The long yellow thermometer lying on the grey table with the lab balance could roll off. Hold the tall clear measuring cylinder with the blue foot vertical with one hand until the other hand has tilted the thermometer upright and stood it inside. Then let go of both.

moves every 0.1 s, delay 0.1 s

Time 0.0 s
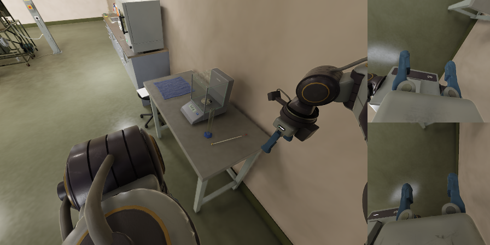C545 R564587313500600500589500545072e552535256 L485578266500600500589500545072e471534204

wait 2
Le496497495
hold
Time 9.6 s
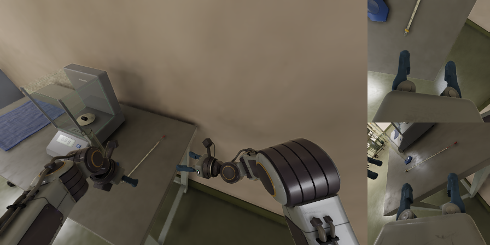C546 R498631328419538546556522580072e543557282 L450628309517597518595489470072e449559235

R439503468522503509500 L471529518510514504500
R441499467521503507500 L473528518510514503500
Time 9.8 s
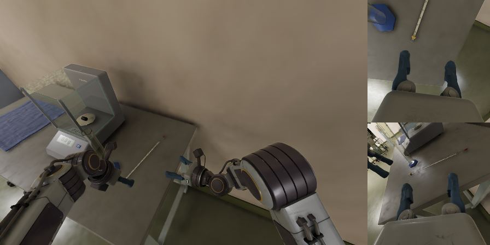C546 R486633322418525552556513582072e535563282 L444634312517596523592493460072e446565238

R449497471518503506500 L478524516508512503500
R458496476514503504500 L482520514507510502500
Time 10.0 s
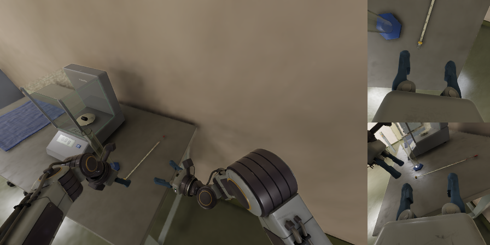C546 R479632319418518555557507582072e532564281 L441637315517595525589496455072e445568239

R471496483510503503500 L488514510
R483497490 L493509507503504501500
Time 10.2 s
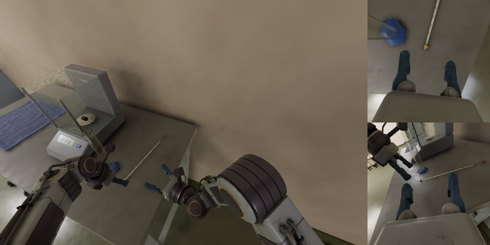C546 R472632315419512557558502581072e528566280 L438640317518594528587498450072e443572240

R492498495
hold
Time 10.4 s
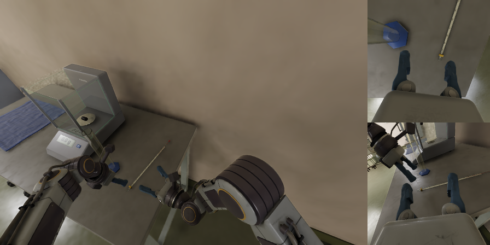C546 R469631313420509559559500581072e527566279 L437642318518594529585500448072e442575241

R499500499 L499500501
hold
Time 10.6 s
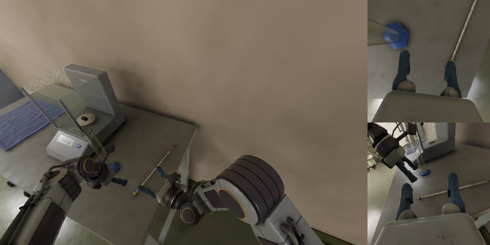C546 R469631313420509559559500581072e528566279 L437642318518594529585500448072e442575241

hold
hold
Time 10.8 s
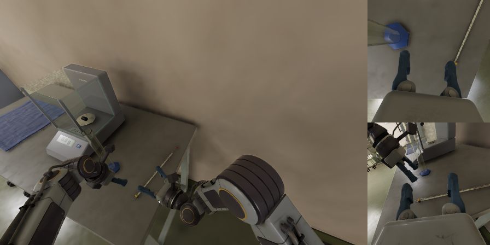C546 R469631313420509559559500581072e528566279 L437642318518594529585500448072e442575241

R500497501 L503500498
R501492502 L506500494498500500500
R503479505500502500500 L516499485496501500500
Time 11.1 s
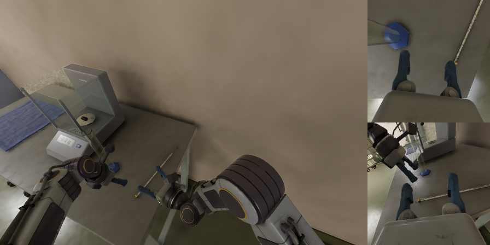C546 R469630313420509559559500581072e528566279 L437642317518594529585500448072e442574241

R504467509 L524498477494502499500
R505456513500502500500 L530497471492503500500
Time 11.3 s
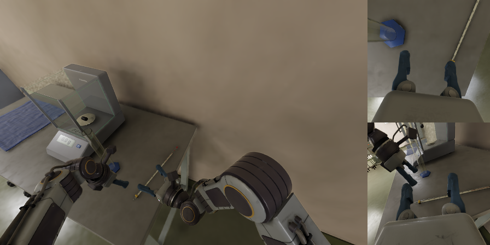C546 R470626314421509560560500580072e532562280 L440642314518595526585498447072e444571240

R505450517 L531497470492503501500
R503451521500499500500 L528498476492503504500
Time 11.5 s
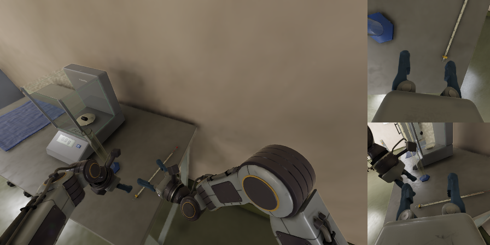C546 R470621316421509560561500579072e536559280 L444641311518596523584497446072e445568239

R502458524500497500500 L525500484494502507500
R501470521500496500500 L519501491495502507500
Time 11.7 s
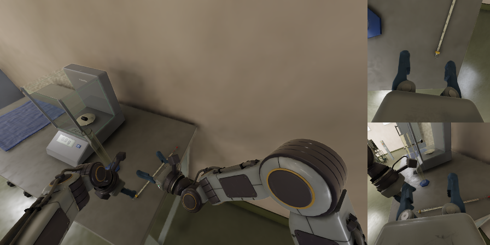C546 R471613319421509560560500580072e543554279 L449641307516597519584496445072e448564238

R500481516 L513501496497502506500
R500490508500498500500 L507501498
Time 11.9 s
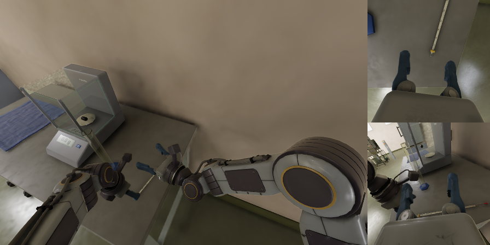C546 R471608323419509558558500581072e546551278 L452641306512598516583499444072e452562238

R499496504
hold
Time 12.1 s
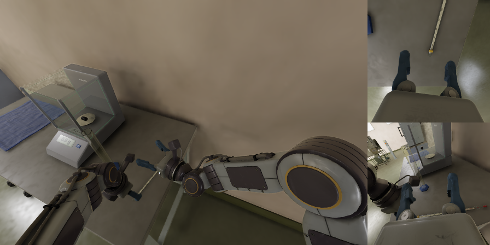C546 R471606324419509557558500582072e548550278 L453641305510598515583500444072e454562238

hold
R500500500
hold
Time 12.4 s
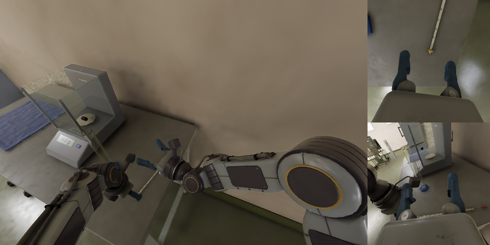C546 R471606325419509557557500582072e547550278 L453641305510598515583500444072e455562238

L501502500500500500460
L501505500500499500460
L504514500500499500460
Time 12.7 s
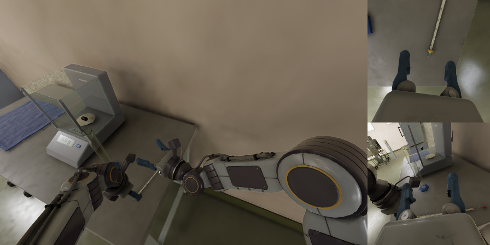C546 R471606325419509557557500582072e547550278 L453642305510598515583500444069e455562238

L506526500500499500464
L508534500
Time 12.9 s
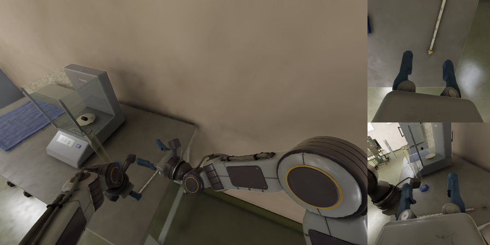C546 R471606325419509557558500582072e548550278 L454644305510598515583500444053e455564239

L507535500
L505528501
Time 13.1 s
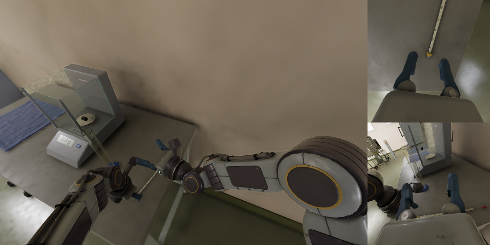C546 R471606325419509557558500582072e548550278 L455650305510598515583500445035e455567241

L503518501
hold
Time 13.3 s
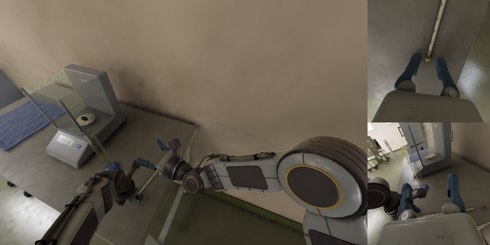C546 R471606324419509557558500582072e547550278 L456653305510598515583500445030e455568242

L501504500
hold
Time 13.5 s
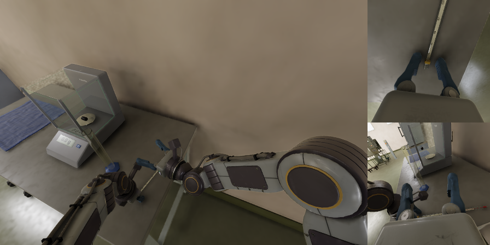C546 R471606324419509557558500582072e547550278 L456655306510598515583500445030e456569242

hold
L500502500500500500470
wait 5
